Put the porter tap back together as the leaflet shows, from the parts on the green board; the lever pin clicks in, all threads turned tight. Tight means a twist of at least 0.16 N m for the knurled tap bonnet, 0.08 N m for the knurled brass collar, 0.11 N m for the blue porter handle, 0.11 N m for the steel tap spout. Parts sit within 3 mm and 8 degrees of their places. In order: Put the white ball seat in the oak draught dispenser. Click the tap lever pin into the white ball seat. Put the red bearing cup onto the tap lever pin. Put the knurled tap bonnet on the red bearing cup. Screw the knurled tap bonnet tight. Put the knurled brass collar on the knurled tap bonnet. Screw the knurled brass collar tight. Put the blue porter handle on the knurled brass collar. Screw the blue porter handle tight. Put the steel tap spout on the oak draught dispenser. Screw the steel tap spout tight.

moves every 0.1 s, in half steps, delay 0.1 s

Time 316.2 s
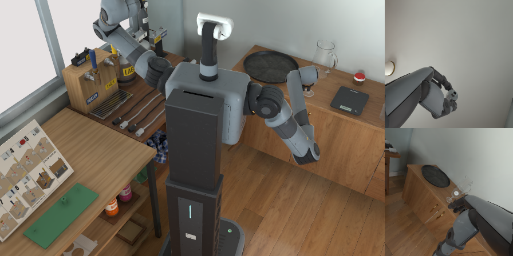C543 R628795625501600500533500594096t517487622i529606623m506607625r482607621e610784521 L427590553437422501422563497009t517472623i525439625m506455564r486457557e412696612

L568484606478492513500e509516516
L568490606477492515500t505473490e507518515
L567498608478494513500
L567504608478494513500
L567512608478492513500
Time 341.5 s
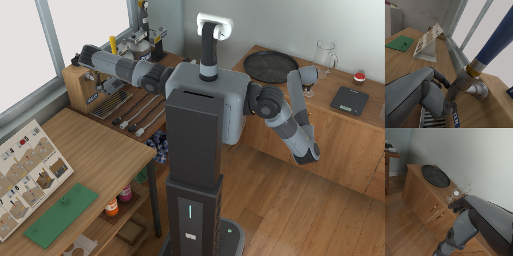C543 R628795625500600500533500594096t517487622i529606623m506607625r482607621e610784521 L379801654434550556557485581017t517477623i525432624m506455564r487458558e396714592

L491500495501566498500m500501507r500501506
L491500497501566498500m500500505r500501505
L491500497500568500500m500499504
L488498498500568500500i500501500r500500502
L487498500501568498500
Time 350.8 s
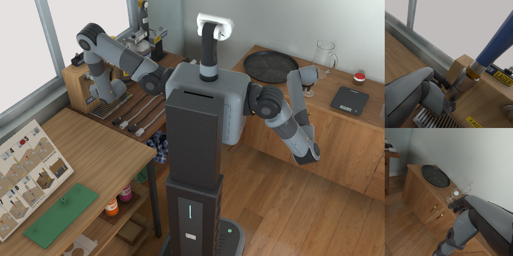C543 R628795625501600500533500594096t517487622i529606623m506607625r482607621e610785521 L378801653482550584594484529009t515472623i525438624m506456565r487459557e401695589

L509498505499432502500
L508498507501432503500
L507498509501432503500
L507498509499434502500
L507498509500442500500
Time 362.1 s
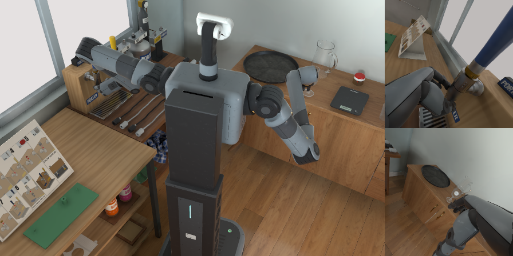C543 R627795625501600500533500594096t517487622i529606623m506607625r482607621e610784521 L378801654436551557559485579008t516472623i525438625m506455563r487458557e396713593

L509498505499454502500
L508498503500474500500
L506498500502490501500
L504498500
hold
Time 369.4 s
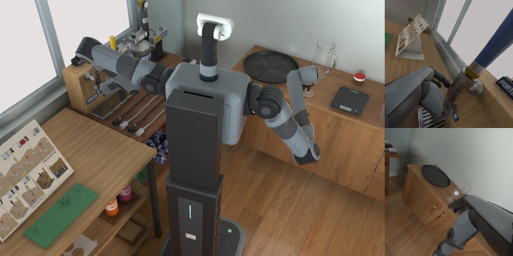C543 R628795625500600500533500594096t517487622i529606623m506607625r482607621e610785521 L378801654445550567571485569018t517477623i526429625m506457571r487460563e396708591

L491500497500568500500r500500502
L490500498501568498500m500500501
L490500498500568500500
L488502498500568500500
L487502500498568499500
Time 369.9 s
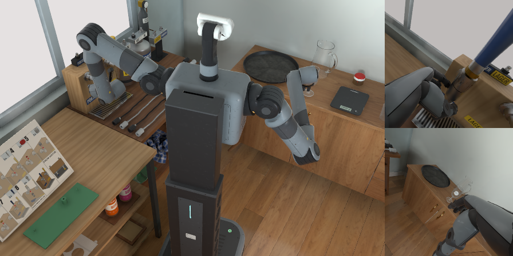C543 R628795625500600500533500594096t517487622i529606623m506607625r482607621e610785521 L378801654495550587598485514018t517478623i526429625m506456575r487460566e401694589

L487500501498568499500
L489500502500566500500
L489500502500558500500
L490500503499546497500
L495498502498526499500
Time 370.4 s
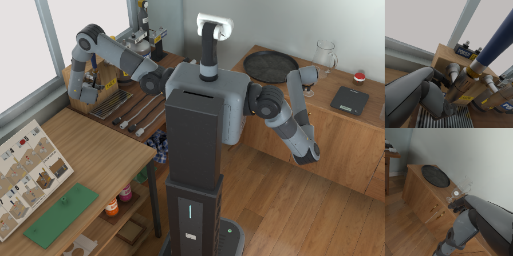C543 R628795625500600500533500594096t517487622i529606623m506607625r482607621e610785521 L376801654548550572587485452018t517478623i526429625m506457575r487460566e400697589

hold
L500498500500502500500
hold
hold
Lt500498500i500503500
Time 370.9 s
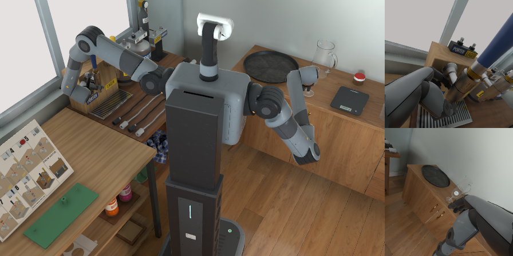C543 R628795625500600500533500594096t517487622i529606623m506607625r482607621e610785521 L376801654554551567583485446018t517478623i526429625m506457575r487460566e400697589

Lt500496501i499505500
Li499506500
Lt500496500i499506500
Lt500501500i499506500
Li499506500
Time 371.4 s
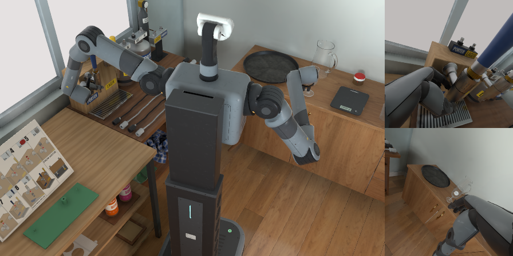C543 R628795625500600500533500594096t517487622i529606623m506607625r482607621e610785521 L376801654554551568583485446012t517475624i525435625m506457575r487460566e400697589

Lt501494499i500504499
Lt501487497i499509496m500500497r500500498
L503500499500496500500t501488497r500500497
L503500499500482500500t501489498i499509497m500500497r500500497
L505498498500464500500m500500497r500500497
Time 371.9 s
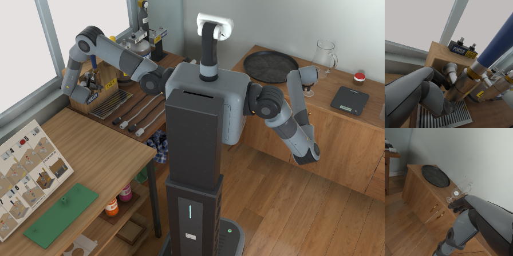C543 R628795625500600500533500594096t517487622i529606623m506607625r482607621e610785521 L377801654553551568583485447010t516473623i525438625m506456572r487460565e400697589

L508498496502448501500m500500497r500500497
L510498497502438501500m500500497r500500497
L511498498500434500500t502490498i499511497m500500497r500500497
L511498500500432500500t503488497i499513496m500500497
L510498502500432500500t503486496i499516494m500500497r500499498
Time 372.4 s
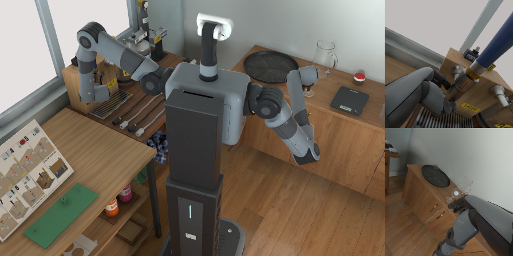C543 R628795625501600500533500594096t517487622i529606623m506607625r482607621e610785521 L377801653515550585598484492009t515472624i525437625m506456568r487460560e402692589

L510498502499434502500t504484496i499517494m500500497r500499498
L510498502501434503500t504483495i499519492m500499498
L511500504502432501500t504481494i498520491r500499499
L511498504500432500500m500499499
L511498504499432502500i499519492r500499499
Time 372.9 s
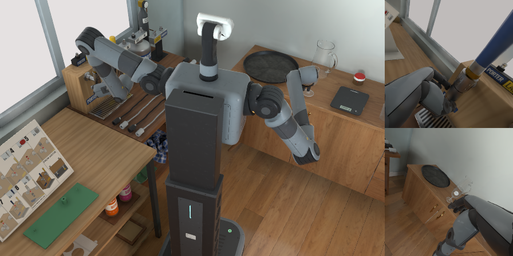C543 R627795625501600500533500594096t517487622i529606623m506607625r482607621e610784521 L378801653457551575581484557008t516472623i525438625m506455564r487458557e397704590

L511498506499432502500r500499499
L510498508501434503500
L510498508501442503500
L509498505500454500500
L506498502502472501500
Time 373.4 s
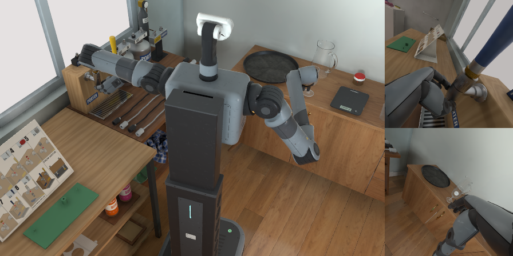C543 R627795625501600500533500594096t517487622i529606623m506607625r482607621e610784521 L378801654423551539536485592009t516471623i525438625m506455563r486457556e396724597

hold
L504498500
hold
Lt503486496i499515495
Lt501495499i500505499
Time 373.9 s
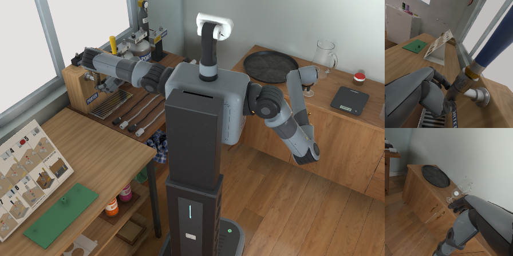C543 R627795625501600500533500594096t517487622i529606623m506607625r482607621e610785521 L379801654420551533529485594009t516472623i525438625m506455563r486457556e397725598

L504500500t500501500i500499500
Lt500501500
L502500501500502500500t500502500i500499500
L498500499500518500500t500502500i500499500
L495498496502536501500t500505500i501495499m500500502r500501502
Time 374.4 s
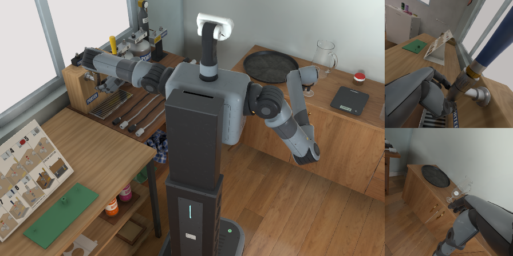C543 R628795625501600500533500594096t517487622i529606623m506607625r482607621e610785521 L379801654421551534531485594013t516474623i525434626m506455563r486457556e397725598

L494498493502552501500t500504500i500494499m500501506r500501505
L493498491502562501500m500502507r500503506
L492498493502566501500i500498500m500501507r500502506
L491500495500566500500m500500505r500501505
L491500495500568500500i500501500m500499504r500500504
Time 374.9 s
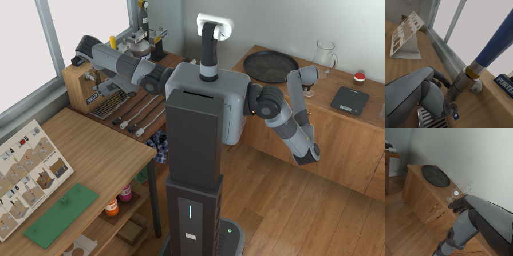C543 R628795624500600500533500594096t517487622i529606623m506607625r482607621e610784521 L378801654449550570575485565019t516478623i526429625m506457572r487460563e396708591

L491500497501568498500
L490500498501568498500
L488498498500568500500
L487498500500568500500
L487500501501568498500
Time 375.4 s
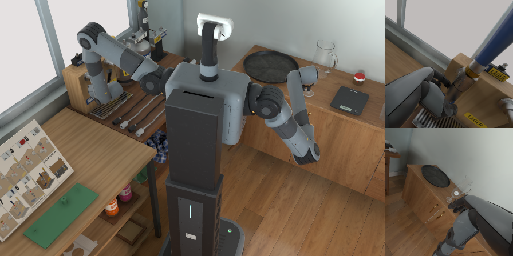C543 R628795625500600500533500594096t517487622i529606623m506607625r482607621e610785521 L378801654506550586599485501019t516478623i526429625m506456575r487460566e402693589

L487500501500568500500
L489500502500566500500
L489500502498558499500
L490500503498546499500
L495498502500526500500
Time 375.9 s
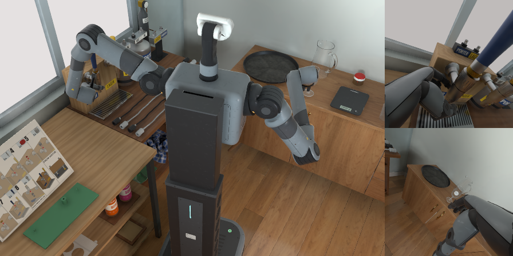C543 R627795625500600500533500594096t517487622i529606623m506607625r482607621e610785521 L377801653548551571587485452019t516478623i526429625m506456575r487460566e401695589

hold
hold
hold
hold
L499500502t501495500i500504500
hold
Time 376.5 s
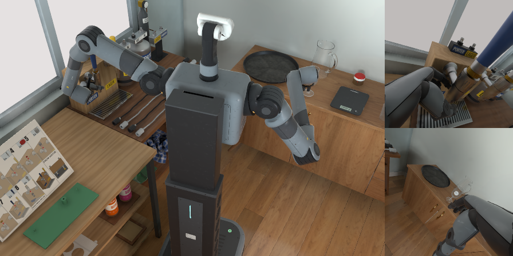C543 R628795625500600500533500594096t517487622i529606623m506607625r482607621e610785521 L377801653553551568583485446019t516478623i526429625m506456575r487460566e400697589

Li500504500
Lt500501500i500504500
Li500504500
Li500504500
Li500502500
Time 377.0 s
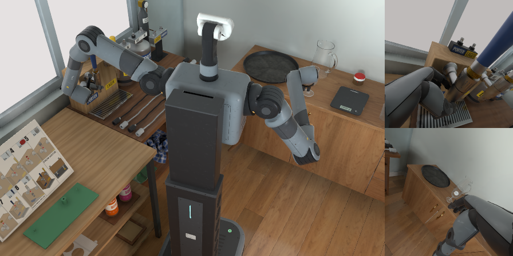C543 R628795625501600500533500594096t517487622i529606623m506607625r482607621e610785521 L376801654553551568583485446013t517476623i525437625m506456575r487460566e400697589

Lt501493499i500505498m500500499r500500499
Lt501487497i499511496m500500497r500500497
Lt501491499i500507498
L503500499500490500500m500500497r500500497
L505500498500472500500t501492499i499508498m500500497r500500497
L507498498500456500500t501491498i499510497m500500497r500500497
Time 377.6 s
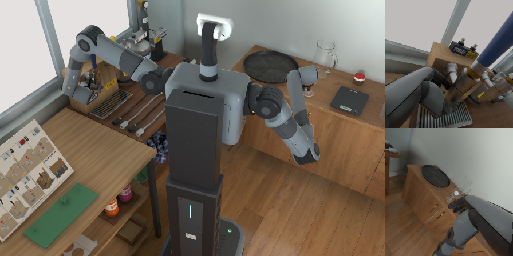C543 R627795625501600500533500594096t517487622i529606623m506607625r482607621e610785521 L377801654549551571586485451011t516474624i525437624m506456571r487460563e400697589

L509498499500444500500t501489498i499511497m500500497r500500497
L511498500500436500500t502487497i499513496m500500497r500500497
L511498500502432501500t503486496i499514495m500500497
L510498502502432501500t504484496i499517494m500500497r500499498
L511500500500432500500t504483495i498518492m500500497
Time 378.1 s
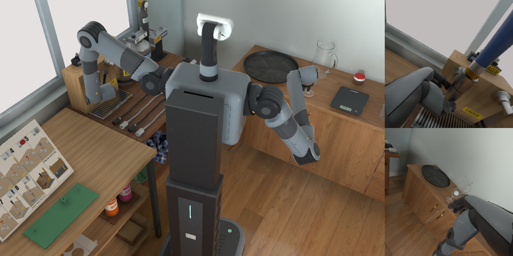C543 R628795625501600500533500594096t517487622i529606623m506607625r482607621e610785521 L377801654504550586599484504008t515472623i525438625m506456566r487460558e402692589

L511498500499432502500i498519492m500499498r500499499
L510498502499432502500r500499499
L509500503500432500500i498518493r500499499
L511498504500432500500
L511498504499434502500
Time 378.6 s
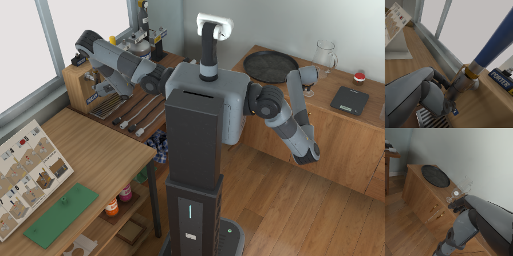C543 R628795625501600500533500594096t517487622i529606623m506607625r482607621e610784521 L378801654452551572577484562008t516471623i525438625m506455563r487458557e398702590

L511500506499434502500
L511498506499438502500e501578532
L511498506501446503500e507562532
L509498505501462503500
hold
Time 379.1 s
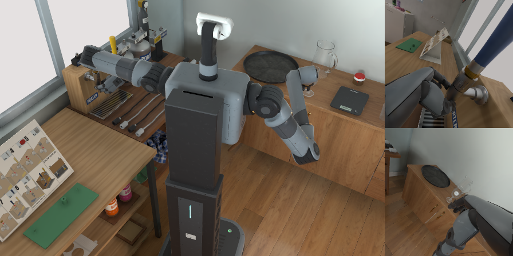C543 R627795625501600500533500594096t517487622i529606623m506607625r482607621e610784521 L378801654422551536533485593008t516471623i525438625m506455563r487458557e396722597

L504498500500496500500
hold
Lt504483495i499519492r500499500
Lt502492498i499510497
L504500500t499500500i500501500r500501500
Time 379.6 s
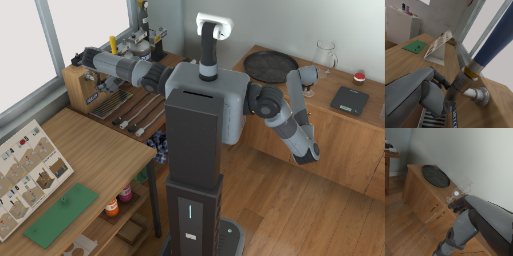C543 R627795625501600500533500594096t517487622i529606623m506607625r482607621e610784521 L378801654420551532529485595009t517471623i525438625m506455563r486457556e397725598

Lt500501500i500499500r500501500
L504500501502500501500t500501500i500499500
L502498501502510501500t500502500i500499500
L499498497502528501500t500503500i500499500
L494498493502544501500t500504500i500495499m500501504r500501504
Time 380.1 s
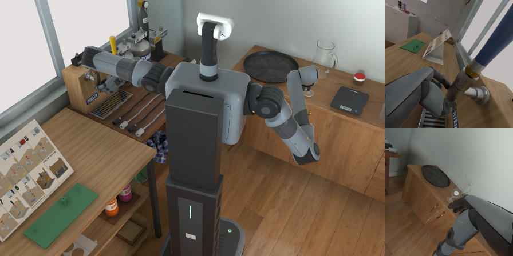C543 R628795625500600500533500594096t517487622i529606623m506607625r482607621e610784521 L379801654422551537535485593013t516474623i525433626m506455563r487458557e397724598

L493498491502558501500m500502507r500501505
L492500493500566500500m500502507r500502506
L492500493500566500500i500499500m500500506r500500506
L491500495500566500500m500499504r500500505
L491498497500568500500m500499503
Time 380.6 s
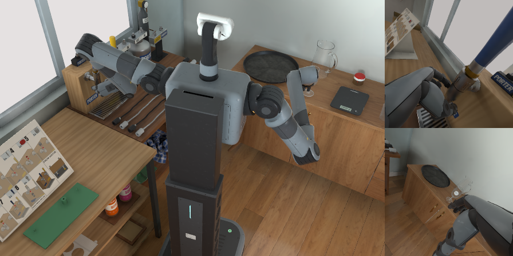C543 R628795625500600500533500594096t517487622i529606623m506607625r482607621e610784521 L378801654454550573579485559018t516477623i526429625m506457572r487460565e397706591

L489498496501568498500m500500502
L488500498501568498500
L488500498500570500500
L487500500500570500500
L487500501500568500500
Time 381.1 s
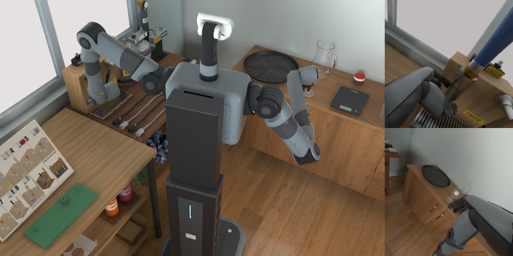C543 R628795625500600500533500594096t517487622i529606623m506607625r482607621e610784521 L378801654507550586599485500018t516477623i526429625m506456575r487460566e401693589

L486500503500568500500
L489500502498564499500
L489500502498554499500
L490498503500536500500
L497498501501516498500
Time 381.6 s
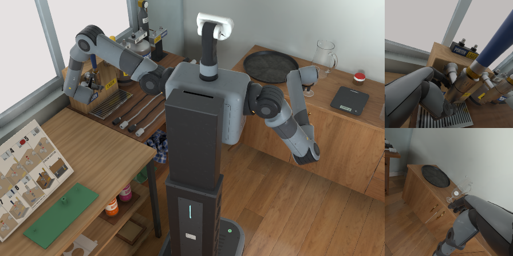C543 R627795625500600500533500594096t517487622i529606623m506607625r482607621e610784521 L376801654552551569584485448018t516477623i526429625m506456575r487460566e400696589

Lt501501500
hold
hold
Lt500496500i500504500
hold
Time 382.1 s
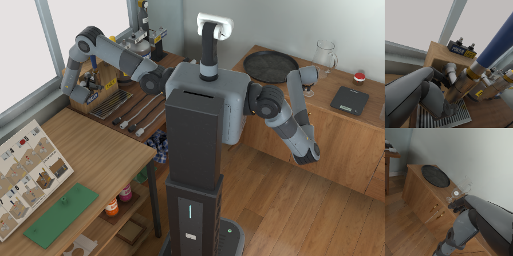C543 R628795625500600500533500594096t517487622i529606623m506607625r482607621e610784521 L377801654555550567582485444018t517477623i526430625m506456575r487460566e399697589

Li500505500
Lt500497500i500505500
Lt500502500i500505500
Li500505500
Lt500493499i499507498
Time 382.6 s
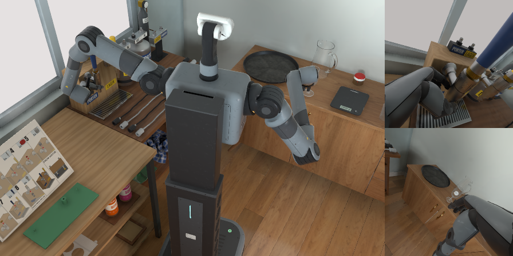C543 R628795625500600500533500594096t517487622i529606623m506607625r482607621e610784521 L376801654555550567582485444013t517475623i525436625m506456575r487460566e399697589

Lt502480495i499518493m500500497r500500497
Lt502474493i498522490
Lt502482495i499516493m500500497r500500497
L501500498499490502500t503482495i499517493m500500497r500500497
L501500496499472502500t504479493i498521491m500500497r500500497
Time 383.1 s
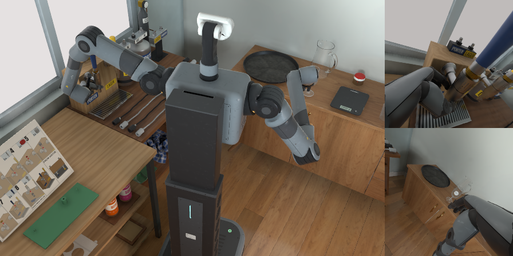C543 R628795625500600500533500594096t517487622i529606623m506607625r482607621e610784521 L377801654553550568583485447009t516472623i525438624m506456571r487460563e400697589

L504498495500456500500t504474491i498525489m500500497r500500497
L508498496500442500500t505470489i498528487m500500497r500500497
L510498497502436501500t505471489m500500497
L508498496502434501500m500500497r500499498
L507500498500432500500t506469487i497531483m500500497r500499498
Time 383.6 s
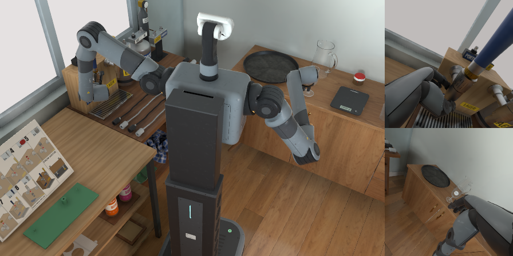C543 R628795625501600500533500594096t517487622i529606623m506607625r482607621e610784521 L377800654517550585598485490007t515471623i525439624m506456566r487460559e402692589

L509500499500432500500t507465485i497534480m500499498
L509500499499432502500t508464484i497536479m500499498r500499499
L509500499499432502500
L511500500500432500500r500499499
L511500500501432503500
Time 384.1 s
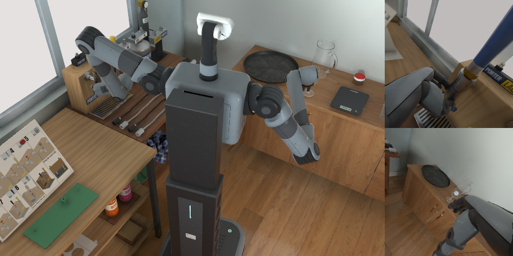C543 R628795625501600500533500594096t517487622i529606623m506607625r482607621e610784521 L378800654464551578585484550007t514470623i525439624m506455563r487458557e399698589

L510500502499432502500
L510500502499432502500
L512500502499436502500
L515498499500446500500
L517498495502462501500
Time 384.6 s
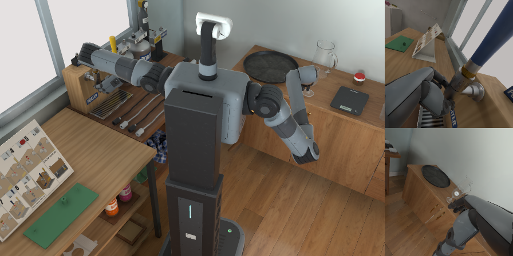C543 R627795625501600499533500594096t517487622i529606623m506607625r482607621e610784521 L377801655426551544542485589004t515469622i525441624m506455563r486457556e396718595

L517498494501482503500t506466484i497533480
hold
hold
L520498492t504474490i498525487
Lt501491497i499509496
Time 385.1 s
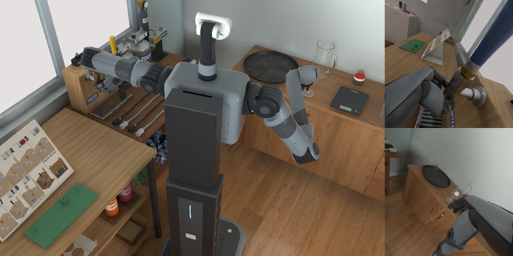C543 R627795625501600499533500594096t517487622i529606623m506607625r482607621e610784521 L377801655421551534531485594003t515468622i524442624m506455563r486457556e396724597

Lt500501500i500499500
L517498494t500501500
Lt500501499i500501499
L506496496502502501500t500500499i500502499
L499500497502516501500t500503500i500499499m500500502r500501502
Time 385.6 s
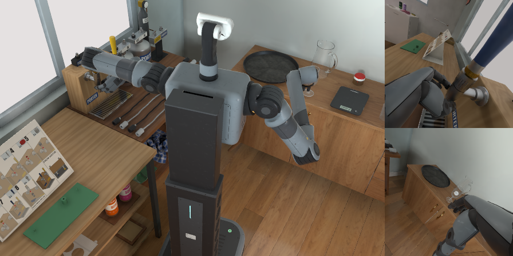C543 R628795625501600500533500594096t517487622i529606623m506607625r482607621e610784521 L379801654421551535532485594011t515472622i525435625m506455563r486457556e397724598

L494502500502532501500t501508501i501494499m500501506r500501505
L492502499502548501500t501508501i501492499m500502507r500502506
L489502500502558501500t501504501m500501507r500502506
R497500501 L485504499502560501500i500498500m500500506r500501505
L487504500502562501500i500500501r500500504
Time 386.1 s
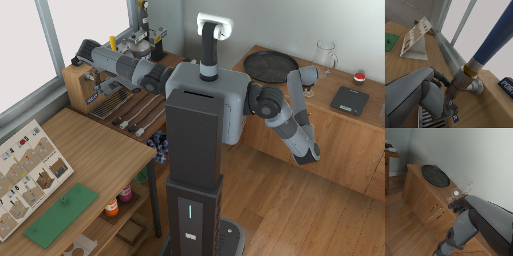C543 R628795624500600500533500594096t517487622i529606623m506607625r482607621e610784521 L378801655441551563565485574022t516480623i526427624m506457572r487460563e396714593

L490502503500562500500
L492500505501562498500
R503500499 L494498504501564498500
L497498501500562500500
L496500499500554500500
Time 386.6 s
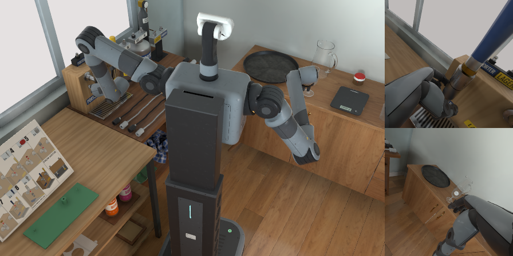C543 R628795625500600500533500594096t517487622i529606623m506607625r482607621e610784521 L377802656485551585595485526021t517480624i526428625m506457574r487460566e399698589

L494500500501544498500
L496500500501526498500
hold
hold
Lt500497500i500503500
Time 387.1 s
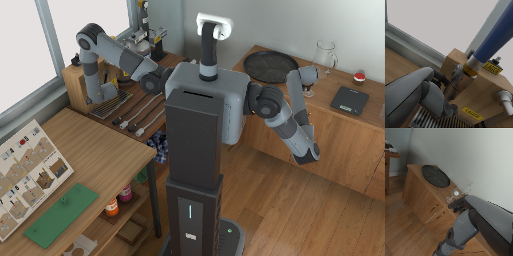C543 R627795625501600500533500594096t517487622i529606623m506607625r482607621e610784521 L377802656508551586599485500021t517480624i526428625m506457574r487460566e401694589

Lt500494500i499505500
Li499505500
Lt500495500i499505500
Lt500496500i499505500
Lt500496500i499506500
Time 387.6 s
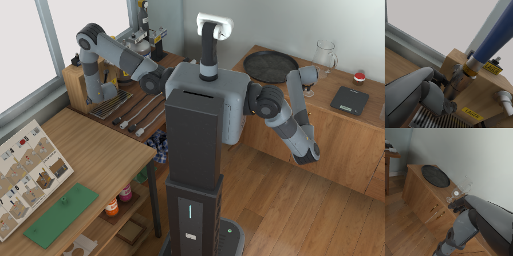C543 R627795625501600500533500594096t517487622i529606623m506607625r482607621e610784521 L377802656508551586599485500011t517473624i525434625m506457574r487460566e401694589

Lt500495500i499506500
Lt500495500i499506500
Lt500500499i499506500
Lt500501500i499506500
Lt500497499i500502499
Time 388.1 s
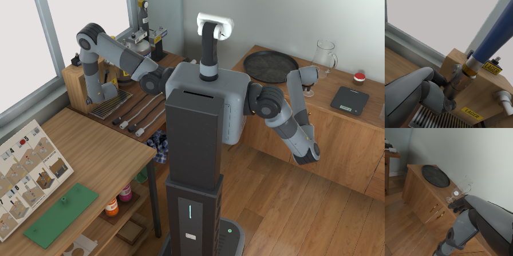C543 R628795625500600500533500594096t517487622i529606623m506607625r482607621e610784521 L378802656508550586599485500004t517470624i524442626m506457574r487460566e401694589

Lt502483496i499513494m500500499r500500499
Lt503470489i498525487m500500497r500500497
Lt505461481i497533479
L499500497500498500500t506462480i497533478m500500497r500500497
L500498496500484500500m500500497r500500497
